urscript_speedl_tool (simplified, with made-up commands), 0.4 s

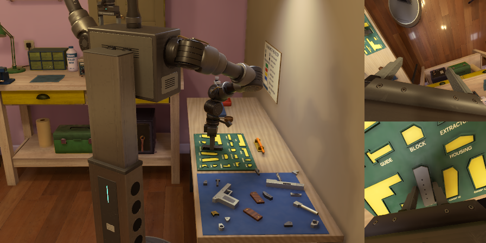R 153 845 1840, 0 100 0, -17 0 -99, 37. L -387 285 2121, 0 100 0, -84 0 55, 110. Base. Camera 863, 0 36 93, 100 0 0

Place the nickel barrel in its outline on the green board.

right: speedl(in_tool([0.065, 0.081, -0.092, 0.00, 0.00, 0.12]), a=5)
right: rq_move(168)
left: speedl(in_tool([0.000, 0.000, 0.000, 0.00, 0.00, 0.00]), a=5)
left: rq_move(0)
set_base([0.000, 0.000, 0.000])
